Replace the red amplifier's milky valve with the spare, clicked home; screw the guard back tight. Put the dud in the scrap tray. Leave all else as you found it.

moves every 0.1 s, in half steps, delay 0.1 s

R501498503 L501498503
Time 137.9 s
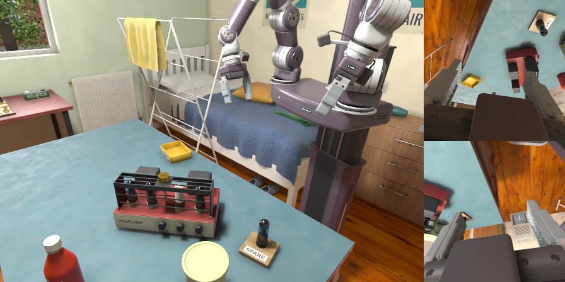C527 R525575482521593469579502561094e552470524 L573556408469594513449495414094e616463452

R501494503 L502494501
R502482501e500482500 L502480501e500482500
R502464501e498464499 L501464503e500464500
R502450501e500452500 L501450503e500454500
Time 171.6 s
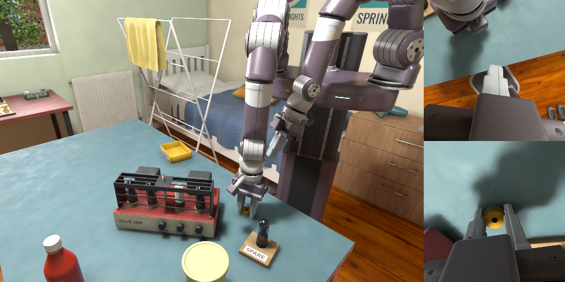C527 R528643406499600500588501452030e532517420 L547603428464593491468497595000e590484439

hold
hold
hold
hold
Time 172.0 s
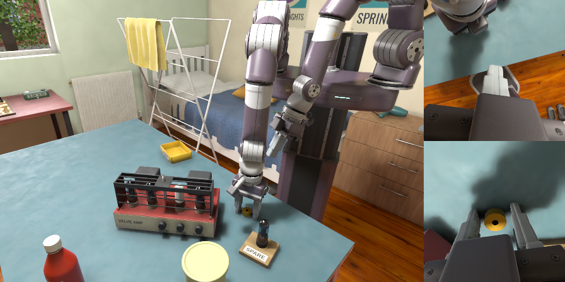C527 R528644407500600500588501452048e532518420 L547603428464593491468497595000e590484439

hold
R500496500
R500468500
R500442500 L502498501
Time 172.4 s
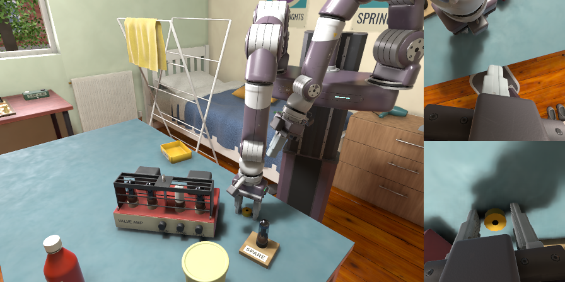C527 R528644407500600500588501452048e532517420 L547603428464593491468497595000e590484439

R502452501
R501478503
hold
hold
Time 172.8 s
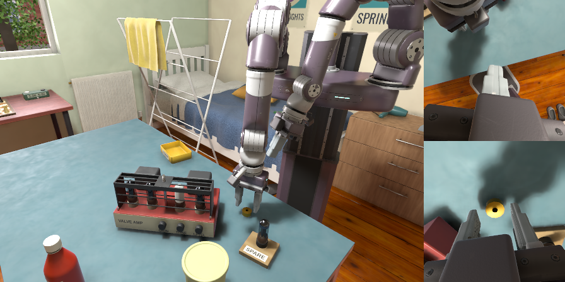C527 R528636407499600500588501452048e532510421 L547603428464593491468497595000e590484439

R488460497499522502500
R473418491498544504500
R460402487498566506500
R451410488498580506500
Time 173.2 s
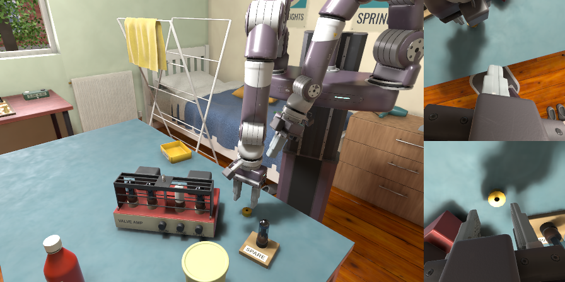C527 R525628405498600500579501439048e531502423 L547603427464593491468497595000e590484439

R445418485496588505500
R446422484495590507500
R450430485495590507500
R456438490494588508524
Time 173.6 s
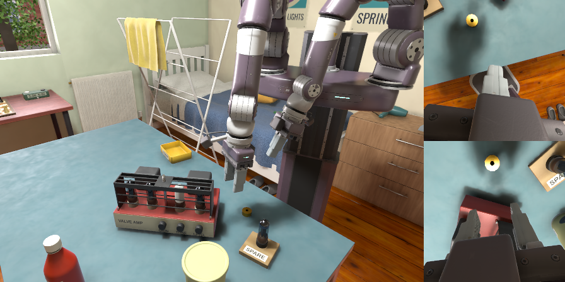C527 R514611402494600499531501405048e528490430 L547603428464593491468497595000e590484439

R464450493492588508500
R467458495491588507500
R472468495488588508500
R476476496488588508500
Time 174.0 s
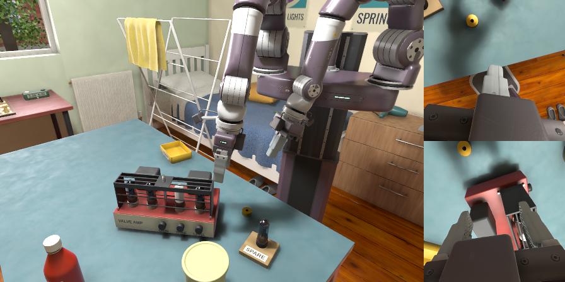C527 R506600400488599499469496405072e527483434 L547603428464593491468497595000e590484439

R479482498488588508500
R481484498486588507500
R482488501483586508500
R480488500483586508500
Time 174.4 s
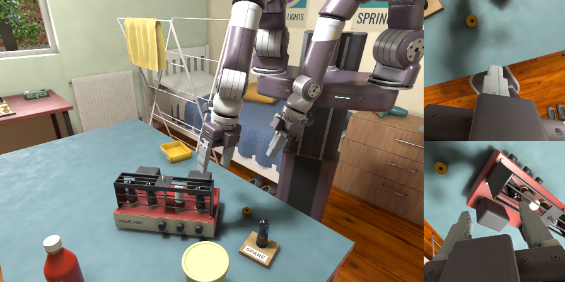C527 R500596399482598500419485443072e527482436 L547603428464593491468497595000e590484439

R479490498482586507500
R477488497481586509500
R474488495479586508500
R473488497477586508500
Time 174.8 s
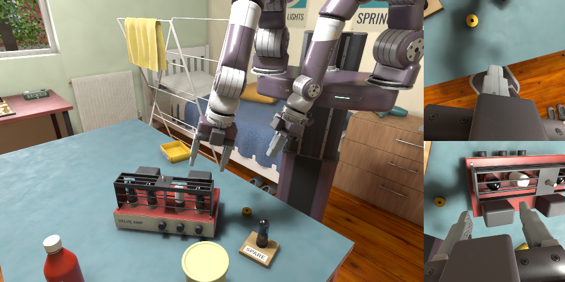C527 R496594398476597500403476502072e527483437 L547603428464593491468497595000e590484439

R469486496476586509500
R468484493476584509500
R465484491475584509500
R462484492474584511500
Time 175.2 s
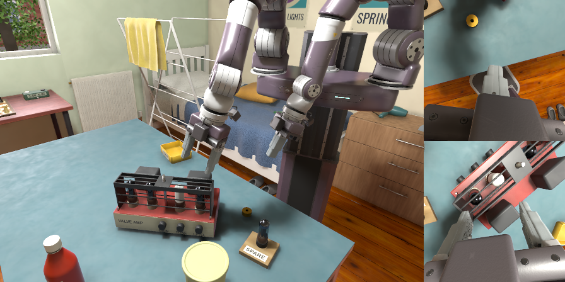C527 R489592397471596501425476561072e526485438 L547603428464593491468497595000e590484439

R460486492474584511500
R458492491472582510500
R454504491472578510500
R452516495474570511500
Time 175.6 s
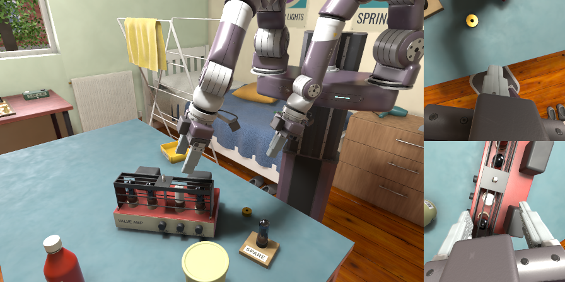C527 R480590395465594503476488596072e524488438 L547603428464593491468497595000e590484439

R461528499483546508500
R476532501491520505500
R490522502
hold
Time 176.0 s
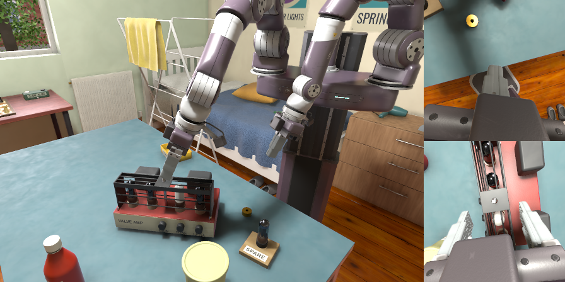C527 R472595394462592505511500599072e520496436 L547603428464593491468497595000e590484439

R504498502500500500500
hold
hold
R495518502
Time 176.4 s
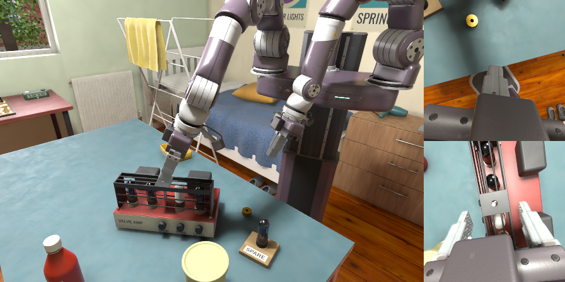C527 R471596394461592504512500599072e520496436 L547603428464593491468497595000e590484439

R488536502
R486542503
R488536503
R488530503
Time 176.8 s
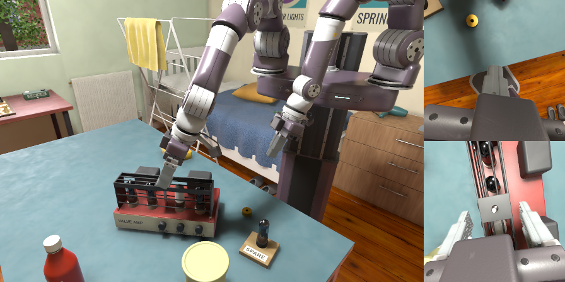C527 R469603394462592505512500599072e518501435 L547603428464593491468497595000e590484439

R492524503
R497512501
hold
R502498501
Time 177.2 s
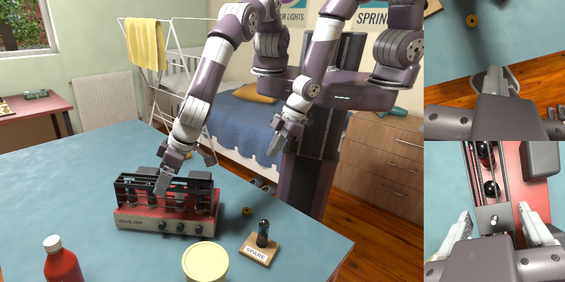C527 R467608395462592505511500599072e516506434 L547603428464593491468497595000e590484439

R502498501499500502460
R502498501499500502460
R504496502500500500476
hold
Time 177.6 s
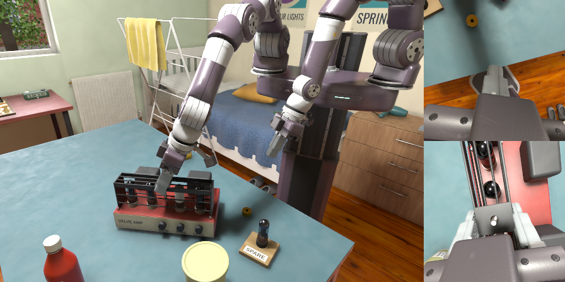C527 R467608395461592504511500599051e516506434 L547603428464593491468497595000e590484439

hold
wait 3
R504494502
hold
hold
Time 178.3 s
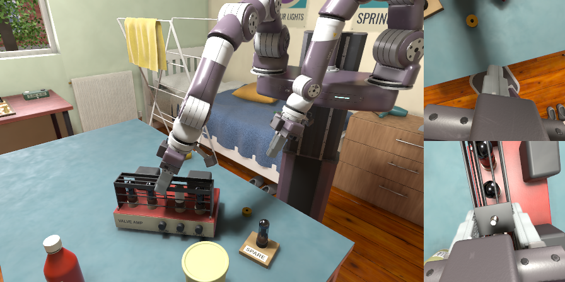C527 R467608395461592504511500599051e516506434 L547603428464593491468497595000e590484439

hold
R504486502
R504472502
R504454502
R504436502
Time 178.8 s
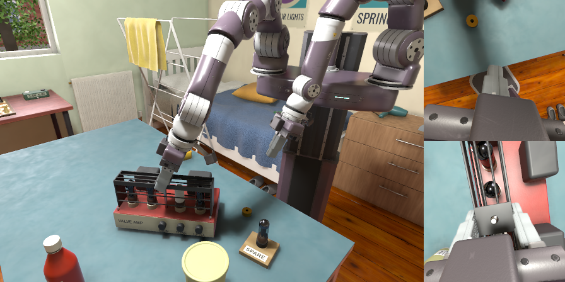C527 R467606395461592504511500599051e516504435 L547603428464593491468497595000e590484439

R504416502
R504400502
R504398502
R504408502
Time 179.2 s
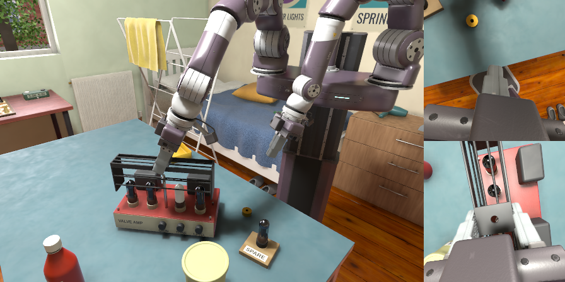C527 R467590395461592504511500599051e518493438 L547603428464593491468497595000e590484439

R504428502
R502448501
R502472501
hold
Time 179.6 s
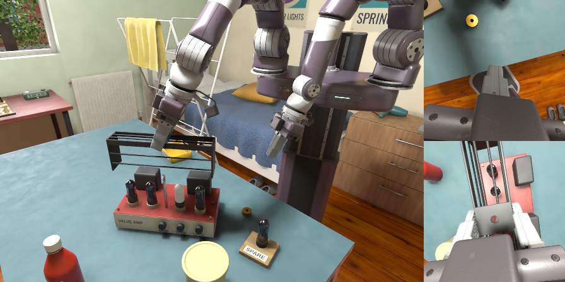C527 R467575395461592504511500599051e521483442 L547603428464593491468497595000e590484439

hold
hold
hold
hold
R509504530
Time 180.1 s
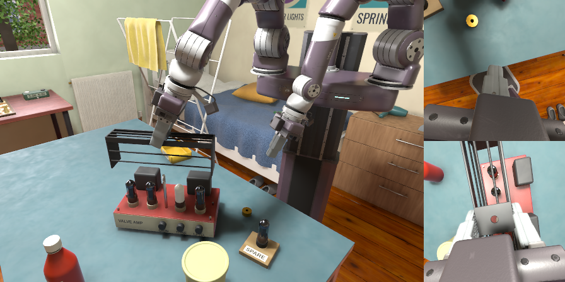C527 R467574395461592504511500599051e521483442 L547603428464593491468497595000e590484439

R513510562
R519516588500502500500
R521520603500504500500
R522524607500504500500
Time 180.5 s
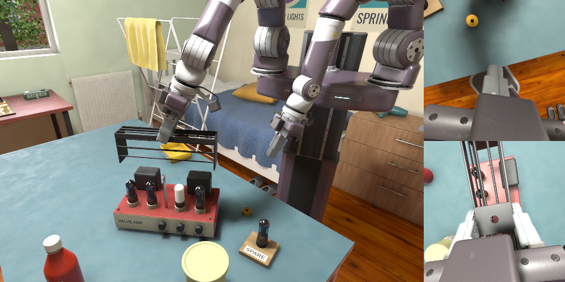C527 R469577408461592504512501599051e522479448 L547603428464593491468497595000e590484439

R521530604501504498500
R515546591503502499500
R508564577502498501500
R499582558502496501500
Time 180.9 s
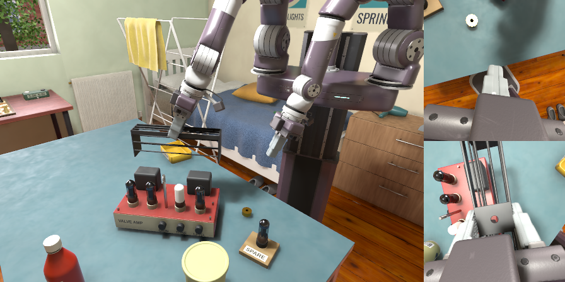C527 R472585428462592505513501599051e524477458 L547603428464593491468497595000e590484439

R492592544
R487598536
R487596531
R490584524499498502500e478572499
